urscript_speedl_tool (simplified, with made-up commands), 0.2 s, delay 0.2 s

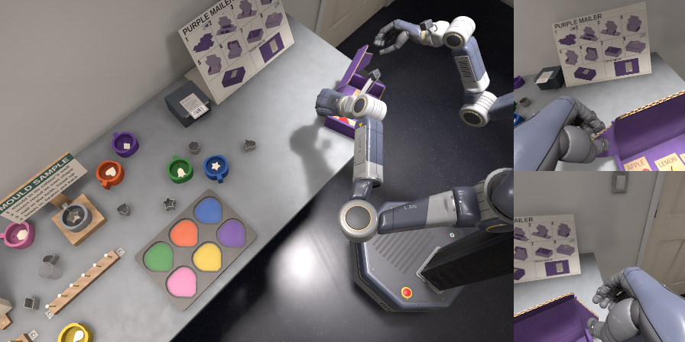R 409 962 865, -60 80 -11, -27 -7 96, 22, tips 15 28 124, 21 65 125, 4 66 125, -12 66 122, -27 68 109. L 244 1022 684, 19 91 36, 88 0 -47, 0, tips 15 -41 125, 22 -54 125, 3 -53 124, -12 -52 121, -28 -51 110. Base. Camera 1183, 0 92 40, 100 -1 0

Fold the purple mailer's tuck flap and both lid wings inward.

right: speedl(in_tool([-0.011, 0.000, 0.012, -0.02, -0.27, 0.50]), a=5)
right: rq_move(198)
right: set_thumb([0.000, 0.000, 0.000])
right: set_index([0.000, 0.000, 0.000])
right: set_middle([0.000, 0.000, 0.000])
right: set_ring([0.000, 0.000, 0.000])
right: set_little([0.000, 0.000, 0.000])
left: speedl(in_tool([0.000, 0.000, 0.000, 0.00, 0.00, 0.00]), a=5)
left: rq_move(255)
left: set_thumb([0.000, 0.000, 0.000])
left: set_index([0.000, 0.000, 0.000])
left: set_middle([0.000, 0.000, 0.000])
left: set_ring([0.000, 0.000, 0.000])
left: set_little([0.000, 0.000, 0.000])
set_base([0.000, 0.000, 0.00])
